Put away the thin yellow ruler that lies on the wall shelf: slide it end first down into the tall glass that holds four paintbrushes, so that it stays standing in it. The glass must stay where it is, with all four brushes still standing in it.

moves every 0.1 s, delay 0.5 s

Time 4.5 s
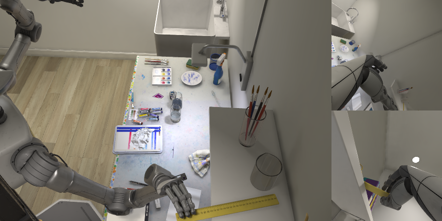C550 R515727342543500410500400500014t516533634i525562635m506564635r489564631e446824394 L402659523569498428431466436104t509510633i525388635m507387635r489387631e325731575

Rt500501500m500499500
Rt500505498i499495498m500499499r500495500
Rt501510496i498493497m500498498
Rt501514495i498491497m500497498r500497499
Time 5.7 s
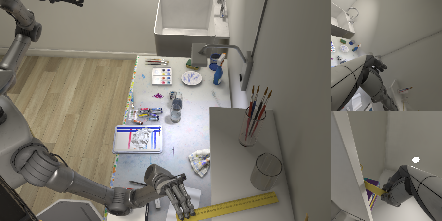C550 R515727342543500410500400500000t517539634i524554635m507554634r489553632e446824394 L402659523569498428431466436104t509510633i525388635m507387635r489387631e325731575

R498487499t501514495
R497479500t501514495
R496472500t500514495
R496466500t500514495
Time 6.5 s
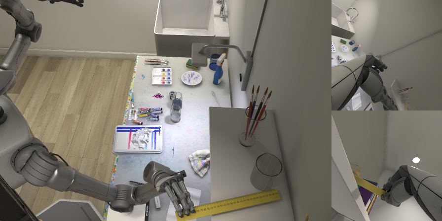C550 R514718342543500410500400500000t517539634i524554636m507554634r489553632e452819397 L402659523569498428431466436104t509510633i525388635m507387635r489387631e325731575

Rt500514496
Rt500514496
Rt500514495
R498496500499499500500t500514495
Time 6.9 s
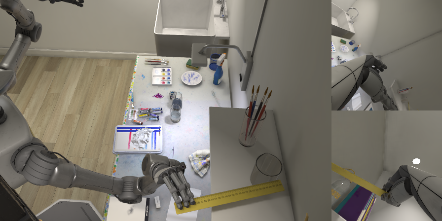C550 R513706342543500410500400500000t517539634i524554636m507554634r489553632e460810402 L402659523569498428431466436104t509510633i525388635m507387635r489387631e325731575

R498485501t500514495i498493497
R499474504498498501500t500514495
R501466510496496503500t500514495
R501461514495495504500t500514495r500496498e517472506
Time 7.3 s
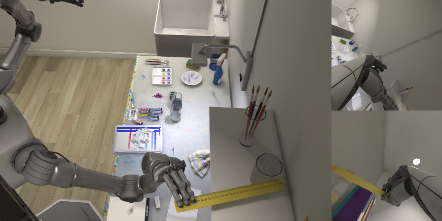C550 R513706342543500410500400500000t517539634i525554636m507554635r489553632e460809402 L402659523569498428431466436104t509510633i525388635m507387635r489387631e325731575

R502456518493494505500t500514495e518469499
R504454519491494507500t500514496e518468492
R505454519490493508500t500514496e517467484
R506455519489492509500t500514496
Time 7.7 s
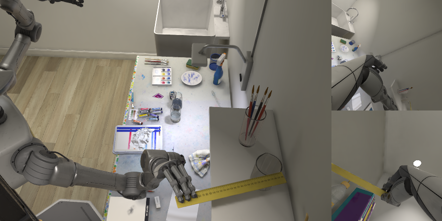C550 R514696344546498411502400503000t517539634i525554635m507554635r489553632e465802404 L402659523569498428431466436104t509510633i525388635m507387635r489387631e325731575

R507456519487492510500t500514495
R508458518486492510500t500514495
R508460516487492510500t500514495
R509462515487492510500t500514495
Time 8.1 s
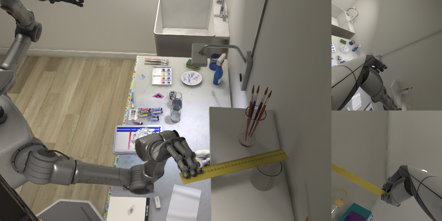C550 R517677352554493416512402516000t517539634i525554635m507554634r488553632e473788400 L402659523569498428431466436104t509510633i525388635m507387635r489387631e325731575

R509464515486492510500t500514495
R509466514486491510500t500513495
R509468514487491510500t500513495
R508469514487492510500t500514495
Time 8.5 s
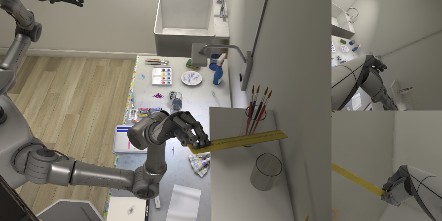C550 R522659360564487424523410536000t517539634i525554635m507554634r488553632e478771388 L402659523569498428431466436104t509510633i525388635m507387635r489387631e325731575

R509471514486492510500t500514496
R510472515486491510500t500514496
R510474515487491510500t500514496
R510476515487491510500t500514496
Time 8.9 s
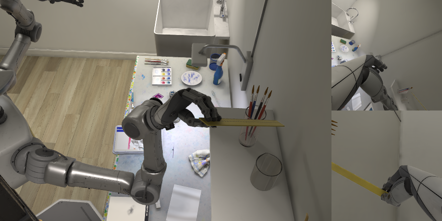C550 R527644367574483435531423556000t517539634i525554635m507554634r488553632e479754376 L402659523569498428431466436104t509510633i525388635m507387635r489387631e325731575

R510477516487491510500t500514495
R510478517487491509500t499514495
R511480518487491509500t499514495
R512481519487491510500t499513495
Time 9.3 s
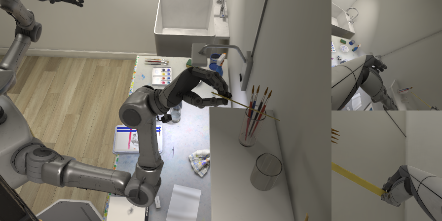C550 R533632374583483447535441573000t517539634i525554635m507554634r488553632e477737368 L402659523569498428431466436104t509510633i525388635m507387635r489387631e325731575

R512483520488490510500t499513495
R512485522488490510500t499513495
R513487524488490510500t499513496
R512490526489490509500t499513496
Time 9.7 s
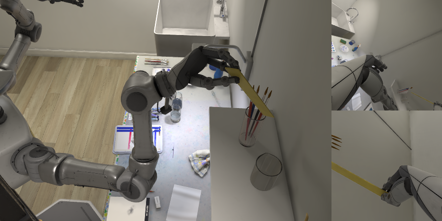C550 R539623382591487460533462587000t517539634i525554635m507554634r488553632e473721367 L402659523569498428431466436104t509510633i525388635m507387635r489387631e325731575

R511493527490491508500t499513496
R511496526491492508500t499514496
R509499524493493507500t499514496
R507502521495494505500t499514496
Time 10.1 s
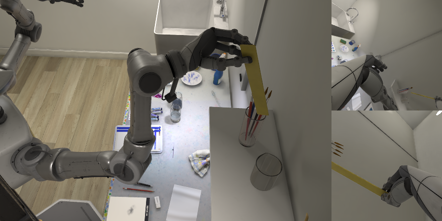C550 R546618391597495474525484596000t517539634i525554635m507554634r488553631e469703375 L402659523569498428431466436104t509510633i525388635m507387635r489387631e325731575

R505503517497495504500t499513495
R503502511498497503500t499513495
R500501505t499513495
R498500501t499513495
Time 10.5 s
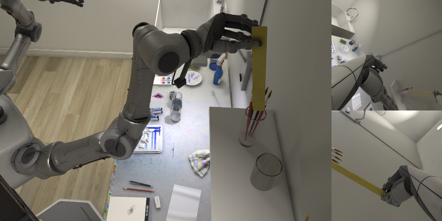C550 R551617403599504486514499599000t517539634i525554635m507554634r488552631e462689385 L402659523569498428431466436104t509510633i525388635m507387635r489387631e325731575

Rt499513496
Rt499513496
Rt499513496
Rt499514496
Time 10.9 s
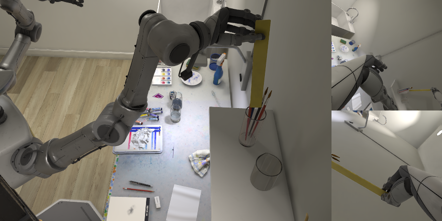C550 R554618408599508491509503600000t517539634i525554635m507554634r488552631e459684390 L402659523569498428431466436104t509510633i525388635m507387635r489387631e325731575

Rt499514495
R497499500t499513495
Rt499513495
R497499500t499513496
Rt499513496
Rt499513496
R500502498t499513495
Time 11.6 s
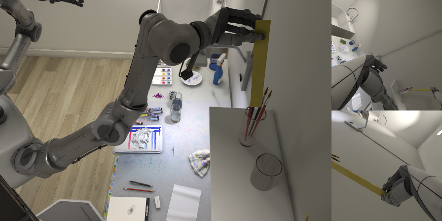C550 R554618409599508491509503600000t517539634i525554635m507554634r488552631e459684390 L402659523569498428431466436104t509510633i525388635m507387635r489387631e325731575

R505505497500500501500t499513495
R507509497500500502500t499513495
R506511498500500502500t499513496
R505512499499500502500t499513496
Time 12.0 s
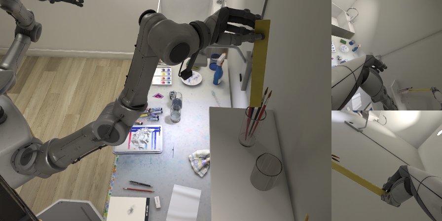C550 R554618409599508491509503600000t517539634i525554635m507554634r488552631e459684390 L402659523569498428431466436104t509510633i525388635m507387635r489387631e325731575

R505512500499500503500t499513496
R505514500500500503500t499513496
R505517500500500504500t499513496
R508522499499500505500t499513496i498492497
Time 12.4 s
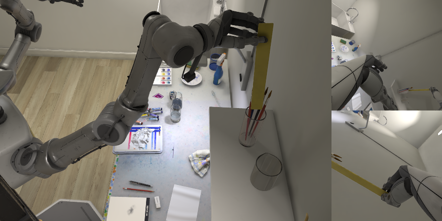C550 R557621408599510491509503600000t517539634i525554635m507554634r488552631e460685390 L402659523569498428431466436104t509510633i525388635m507387635r489387631e325731575

R510525498499500505500t499513496
R509529498499501505500t499513496
R505530497500501504500t499514495
R502531495t499514495
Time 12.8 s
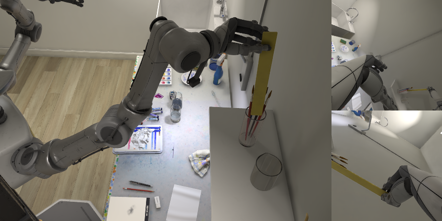C550 R559627408599513491509504600000t517539634i525554635m507554634r488552631e461687389 L402659523569498428431466436104t509510633i525388635m507387635r489387631e325731575

R499531492501499501500t499514495
R497527492502499500500t499513496
R496521494t498513496
R496514497t498513496
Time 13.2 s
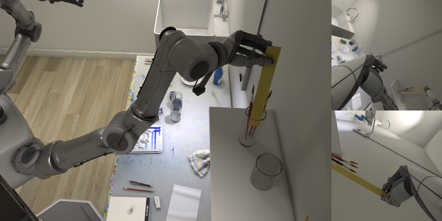C550 R564640408597521489509506599000t517539634i526554635m507554634r488552631e468697386 L402659523569498428431466436104t509510633i525388635m507387635r489387631e325731575

R497508499t499514495
R498504501t499514495
Rt498514496
Rt498513496m499497499
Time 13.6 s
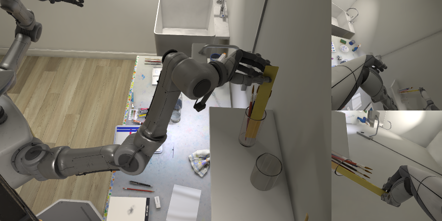C550 R565653405597522490509505599000t517539634i526554635m507554634r488552631e473713377 L402659523569498428431466436104t509510633i525388635m507387635r489387631e325731575

Rt498513496
Rt498514495
Rt498514495m500498498
Rt499510497i498494498m500499499r500498499
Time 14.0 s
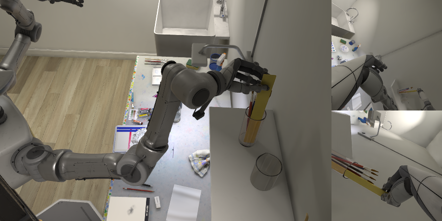C550 R565657404597522490509505600000t517539634i526554635m507554634r488552631e474716375 L402659523569498428431466436104t509510633i525388635m507387635r489387631e325731575

Rt500503500i499498500r500499500
Rt500499500i500500499m500500501r500501500
R497499500i501503501m500501501
Rt500500499i502506501m500501500r500502500
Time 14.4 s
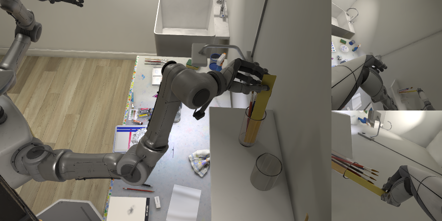C550 R565657404597522490509505600000t517539634i526554635m506553634r488552631e474716375 L402659523569498428431466436104t509510633i525388635m507387635r489387631e325731575

Ri501504501m500502500
Rt500497500i501506501m500504500r500504500
Rt499493500i500512499m500510500r500508500
Rt498490499i500519497m500512500r500515500
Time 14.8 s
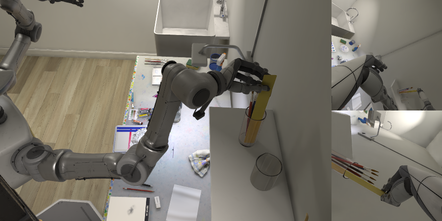C550 R565657404597522490509505600001t516536635i525553635m506554635r488553631e474716375 L402659523569498428431466436104t509510633i525388635m507387635r489387631e325731575

Rt498490499i499516498m500513500
Rt499492500i499512500m500512501r500513500
Rr500509500
Rt500499501
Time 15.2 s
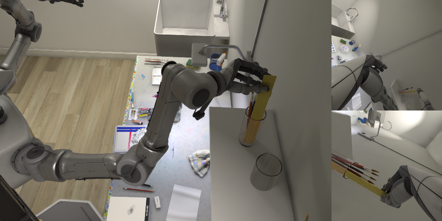C550 R565657404597522490509505600008t516534634i526558637m506559635r488557631e474716375 L402659523569498428431466436104t509510633i525388635m507387635r489387631e325731575

Rt500502500m501502500
R495498501
R487496502
R478494503t500501500
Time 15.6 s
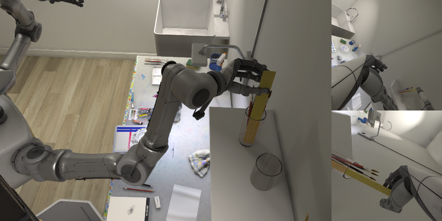C550 R565657404597522490509505600035t514523634i525575635m506574635r488574631e474716375 L402659523569498428431466436104t509510633i525388635m507387635r489387631e325731575

R467492504
R459491506
R453489507
R453489507
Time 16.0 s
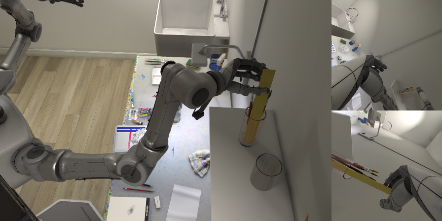C550 R563656405597522490509505600034t514525634i525576635m507576635r488576631e474716374 L402659523569498428431466436104t509510633i525388635m507387635r489387631e325731575

R461491506
R473493504
R486496502
hold
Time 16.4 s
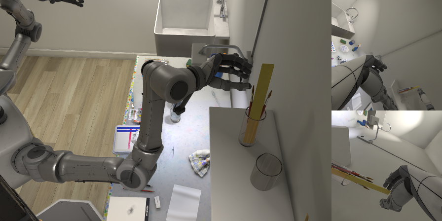C550 R547653407597522490509505599034t514525634i525576635m507576635r488576631e474718371 L402659523569498428431466436104t509510633i525388635m507387635r489387631e325731575

hold
R498499499
hold
hold
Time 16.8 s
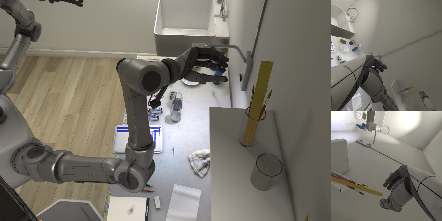C550 R535650409597522490509505599034t514525634i525576635m507576635r488576631e473717370 L402659523569498428431466436104t509510633i525388635m507387635r489387631e325731575

hold
hold
hold
hold
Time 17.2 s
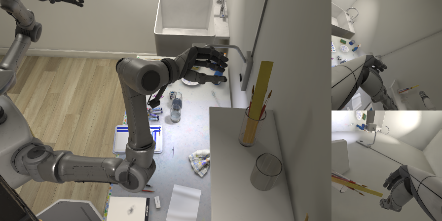C550 R535650409597522490509505600034t514525634i525576635m507576635r488576631e473717370 L402659523569498428431466436104t509510633i525388635m507387635r489387631e325731575

hold
hold
hold
hold
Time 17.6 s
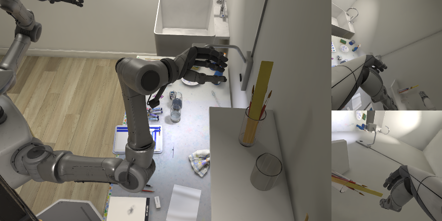C550 R535650409597522490509505600034t514525634i525576635m507576635r488576631e473717370 L402659523569498428431466436104t509510633i525388635m507387635r489387631e325731575

hold
hold
hold
hold
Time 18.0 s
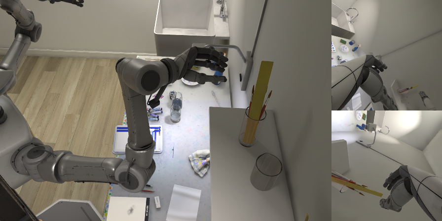C550 R535650409597522490509505600034t514525634i525576635m507576635r488576631e473717370 L402659523569498428431466436104t509510633i525388635m507387635r489387631e325731575

done
